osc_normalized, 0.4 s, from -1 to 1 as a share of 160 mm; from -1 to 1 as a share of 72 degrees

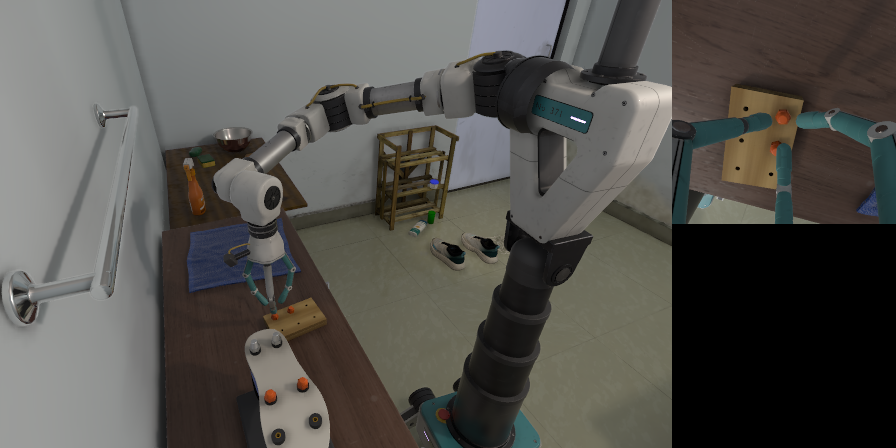R 541 -187 67, 0 1 -100, -11 -99 -1, 27, tips 0 -20 200, 18 10 199, -17 10 200. Base. Camera 584 476 701, -24 -81 -54, -96 29 0

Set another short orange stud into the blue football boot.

[-0.003, 0.009, -0.115, 0.000, 0.000, 0.000, 0.69, 0.000, 0.000, 0.000, 0.000, 0.000, 0.000, 0.000, 0.000, 0.000, 0.000, 0.000, 0.000]
